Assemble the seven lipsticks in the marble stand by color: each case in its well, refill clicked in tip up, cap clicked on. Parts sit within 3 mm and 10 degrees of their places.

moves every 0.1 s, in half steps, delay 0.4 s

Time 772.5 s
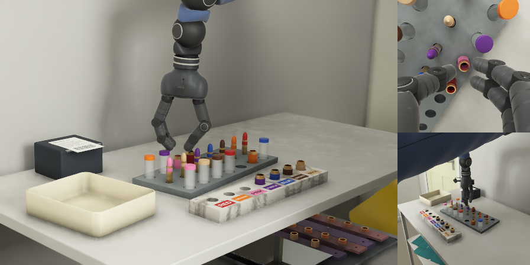C514 R490600630494600501401494516021t500477677i515521678m485521678e588482676

hold
R501498497t500504500i500497500m500496500
Rt500505500i500496500
Ri500496500m500495500
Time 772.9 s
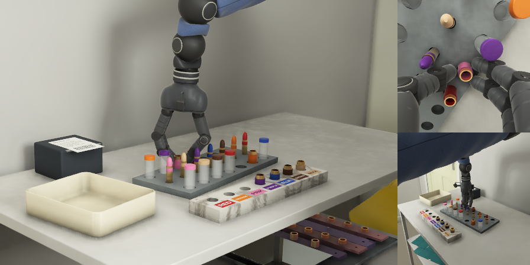C514 R490607630494600501402494516021t500477677i515521678m485521678e587485676

Rt500504498i500498499m500497499
Rt500509496i500494498m500493497
Ri500495498
hold
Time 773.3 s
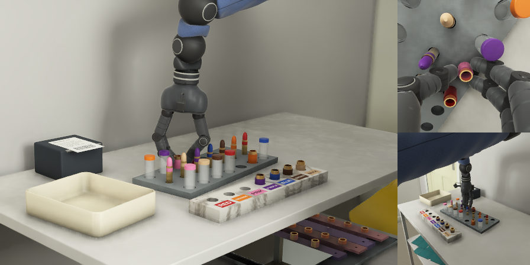C514 R490607630494600501402494516015t500481677i515518678m485518678e587485676

Rt500508497i500495498m500493498
hold
Rt500509497i500494498
R501494497
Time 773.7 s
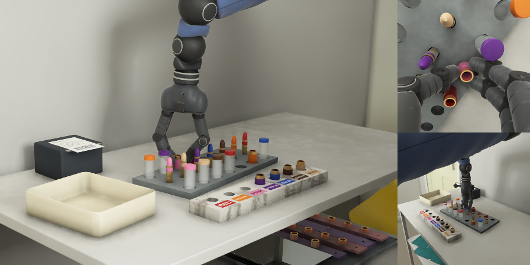C514 R490607630494600501402494516011t500483676i515516677m485517677e587485676

R501478497
R501456497
R505430492
R513416483500498500500t500507497i500495498e513454494
R533426458502492499500e515452493
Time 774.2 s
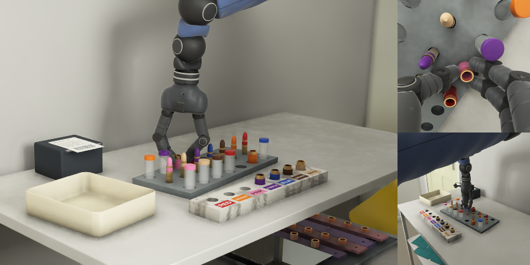C514 R490607630494600501402494516011t500483676i515516677m485517678e587485676

R553448434502484499500i500495499e512468497
R566476416500478500500e510482501
R570490411499474498500t500509497i500494498m500492497e508486502
R573502409499472498500t500510496i500493497m500491496e501494497
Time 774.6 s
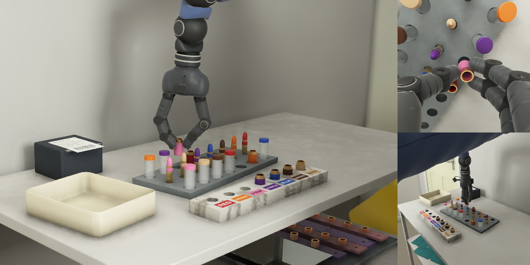C514 R491595629493600501401493516011t500483676i515516677m485517678e590478676

R572504408499472498500e498496497
R572506408499472498500m500491497e491502494
R572510408499472498500t500511496i500493498e486502490
R566526414499476498500m500491497e480512487
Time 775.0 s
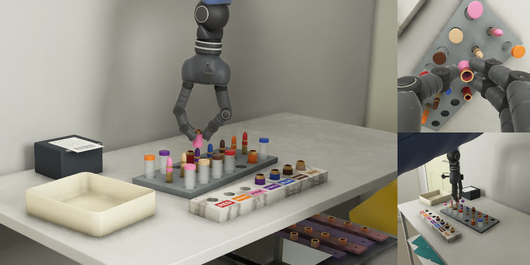C514 R504588613493600501400493501011t500483676i515516677m485517678e593472675

R556540427500482500500m500490497e475522487
R537546453499488498500t500508497i500494498m500492497e478532495
R517538478t500507498i500495499m500493498e487528501
R506522491t500506498
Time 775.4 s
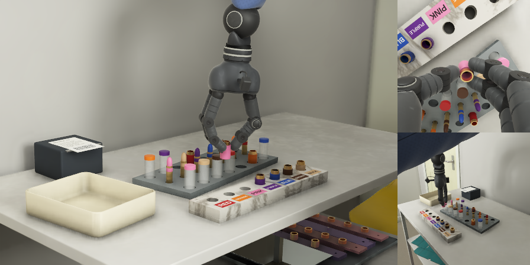C514 R519590594493600499402493481010t500483676i515516677m485517677e591470673

R502506496t500506498i500496499m500494498
Rt500505498m500495498
Ri500497498
R501500497t500504499i500498499m500496499
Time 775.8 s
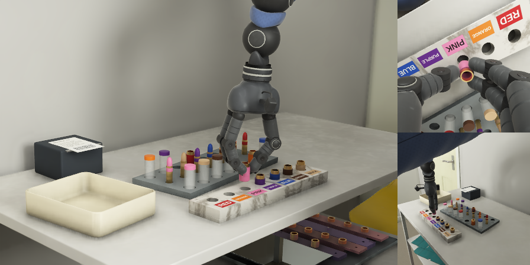C514 R527598584493600498404493472011t500483676i515516677m485517678e586475670

R501504497
R502508496t500505498
R502510496
R502510499
